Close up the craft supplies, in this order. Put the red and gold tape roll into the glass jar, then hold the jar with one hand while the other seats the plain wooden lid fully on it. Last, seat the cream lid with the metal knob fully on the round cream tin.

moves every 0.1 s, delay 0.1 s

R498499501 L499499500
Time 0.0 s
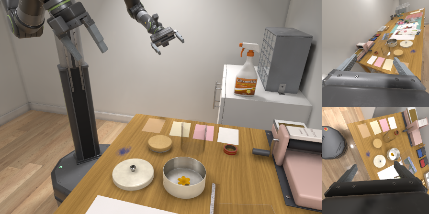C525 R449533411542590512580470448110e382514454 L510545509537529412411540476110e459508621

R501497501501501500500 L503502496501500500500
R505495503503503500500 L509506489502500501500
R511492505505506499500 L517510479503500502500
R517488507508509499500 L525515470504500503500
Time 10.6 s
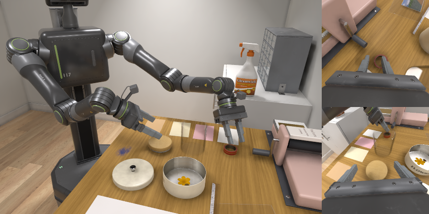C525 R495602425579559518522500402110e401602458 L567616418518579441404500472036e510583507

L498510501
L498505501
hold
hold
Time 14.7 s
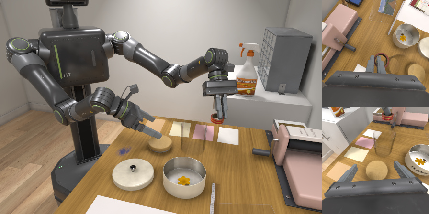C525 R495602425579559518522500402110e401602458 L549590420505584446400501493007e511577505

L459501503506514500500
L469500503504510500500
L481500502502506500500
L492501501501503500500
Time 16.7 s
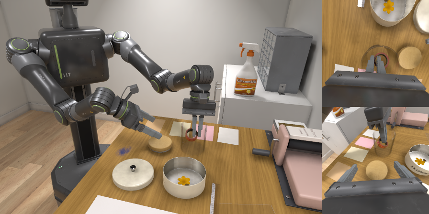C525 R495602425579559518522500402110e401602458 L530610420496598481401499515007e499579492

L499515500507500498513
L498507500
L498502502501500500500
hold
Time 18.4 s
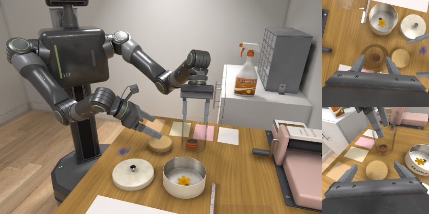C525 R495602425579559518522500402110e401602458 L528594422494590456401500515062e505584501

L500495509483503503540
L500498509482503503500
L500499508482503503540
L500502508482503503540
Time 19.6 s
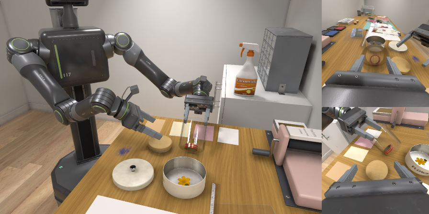C525 R496604425578559518522500402110e401602458 L530600428475530408403501526063e509606539

R506530499 L495530481498500502540
R504525499 L495534482502500501540
R501518498 L495532483504501500540
R499508499 L496517491504501499540
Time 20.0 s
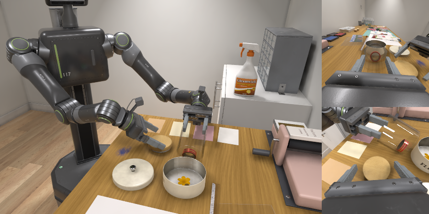C525 R498615426578560518522500403110e401603460 L528607422475518405403500526059e503610534

R498500501 L497507499504500499540
L497504501504500499540
L497503501504501499540
L498503501504501499540
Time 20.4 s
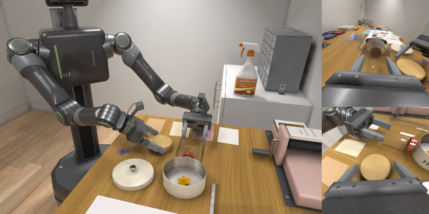C525 R498618425578560518522500402110e401604461 L527610419475517405403500526063e501611532

L498503501504501499540
L498503501504501499540
L498503501504501500540
L498504501504501500540
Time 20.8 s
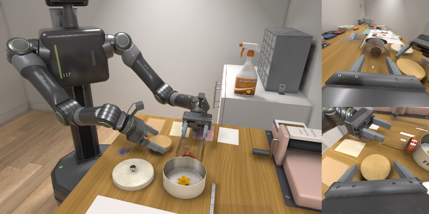C525 R498617425578560518522500402110e401604461 L527610419475518405403501526064e502611532

L498504501503501499540
L497504501503501499540
L498503501504500499540
L498503501504500500540
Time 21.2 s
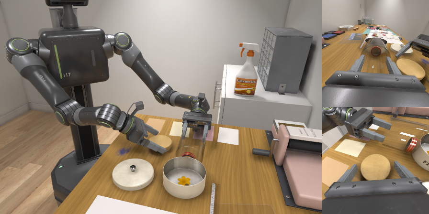C525 R498617425578560518522500402110e401604461 L528610419475517405403501526064e502611532

L498504501503501500540
L498504501503501499540
L498503501504501499540
L498503501504501499540
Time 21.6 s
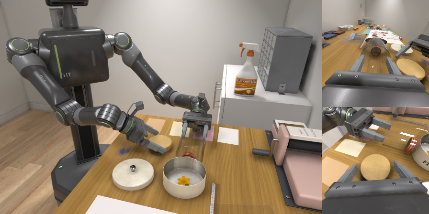C525 R498617425578560518522500402110e401604461 L527610419475517405403501526064e501611532

L498503501503501499540
L498504501503501500540
R500499501 L498503501504500500540
L498503501504500499540
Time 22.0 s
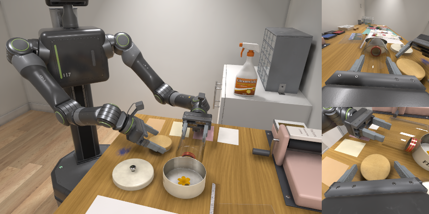C525 R498617425578560518522500402110e401604461 L528610419474517405403500526064e502611532

L498503501503501499540
L498504501503501499540
L498503501503501500540
L498503501503501500540
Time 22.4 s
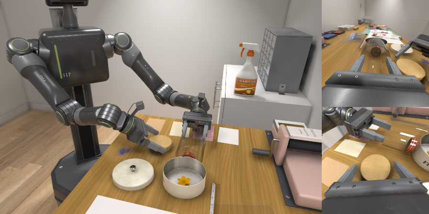C525 R498617425578560518522500402110e401604461 L527610419475518405403501526064e502611532

L498503501504501499540
L498503501504501499540
L498503501503500499540
L498503501503500500540
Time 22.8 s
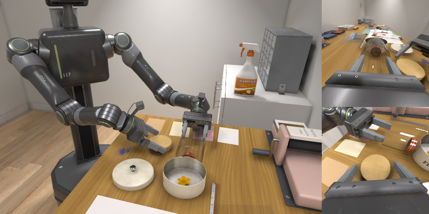C525 R498617425578560518522500402110e401604461 L528610419475518405403501526064e502611532

L498503501503501500540
L498503501503501499540
R499499500 L498503501503501499540
L498503501504501499540
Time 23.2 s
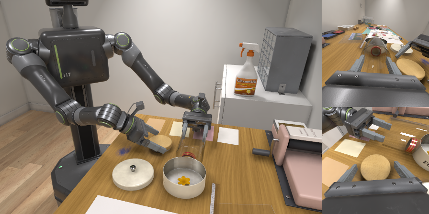C525 R498618425578560518522500402110e401604461 L528610419475518405403500526064e502611532

L498503501504501499540
L498503501503500500540
L498504501503500500540
L498503501503501499540
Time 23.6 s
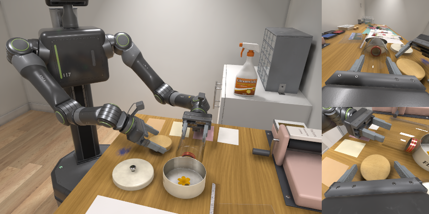C525 R498617425578560518522500402110e401604461 L527610419475518405403500526064e502611532

L498503501503501499540
L498503501503501499540
L498503501504501499540
L498503501504501500540
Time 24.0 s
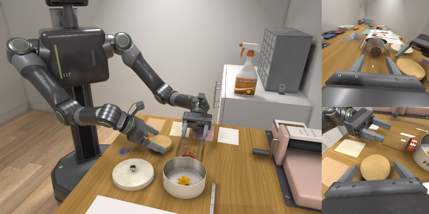C525 R499617425578560518522500402110e401604461 L527610419475518405403501526064e502611532

L498503501503500500540
L498503501503500499540
L498503501503501499540
L498503501503501499540
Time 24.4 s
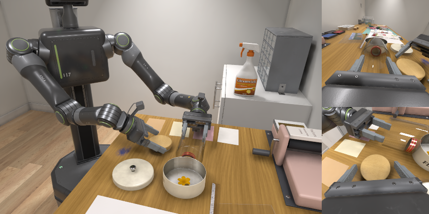C525 R498617425578560518522500402110e401604461 L527610419475518405403501526064e501611532

L498503501503501500540
L498503501503501500540
L498503501504501499540
L498503501504500499540
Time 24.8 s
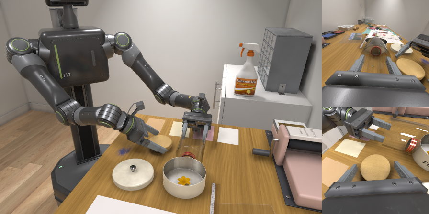C525 R499617425578560518522500402110e401604461 L528610419474518405403500526064e502611532

L498503501503500499540
L498503501503501499540
L498503501503501500540
L498503501503501500540
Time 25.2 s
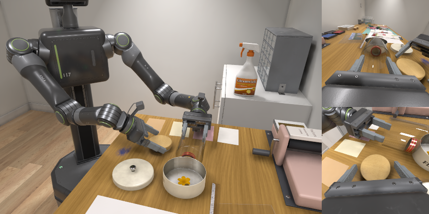C525 R498617425578560518522500402110e401604461 L527610419475518405403501526064e502611532

L498503501503501499540
L498503501502501500540
L498504501501500500540
L498504501500500500540
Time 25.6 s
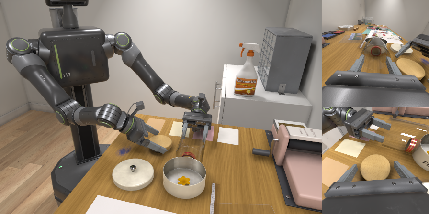C525 R498617425578560518522500402110e401604461 L528610419474517405403500526064e502611532

L498504500499501500540
L498503499501501500540
L497501499502500500540
L497501500502500499540
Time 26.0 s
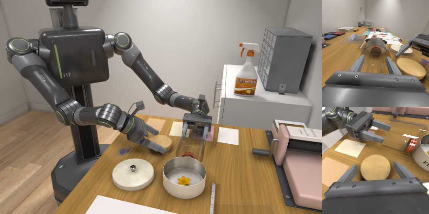C525 R499617425578560518522500402110e401604461 L528611419474514404403500526064e501612532

L498501500502501499490
L498501500502501500490
L498501500502500500490
hold
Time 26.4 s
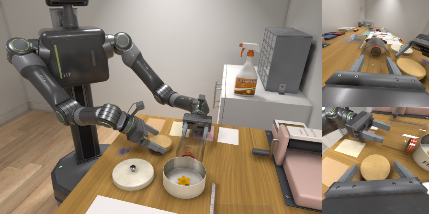C525 R498617425578560518522500402110e401604461 L528611419474514404403500526064e501612532

L497500499501501499490
L498499500501501499476
hold
hold
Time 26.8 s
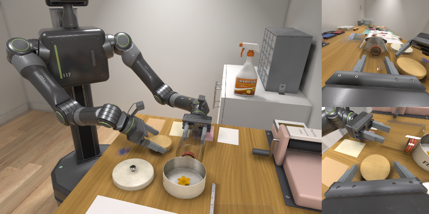C525 R498617425578560518522500402110e401604461 L527612419474516405404500526054e501612532

hold
hold
hold
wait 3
L496499493
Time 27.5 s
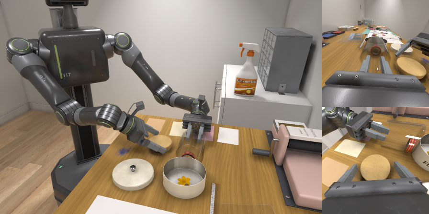C525 R499618425578560518522500402110e401604461 L527612419474516405404500526030e501612532

L494499485500500500504
L493500480
L493500478500500500512
L494499481
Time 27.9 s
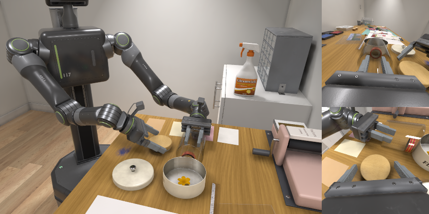C525 R498618425578560518522500402110e401604461 L526612412474516405404500527041e500611526

L495499486500500500521
L497499492
hold
L498499499
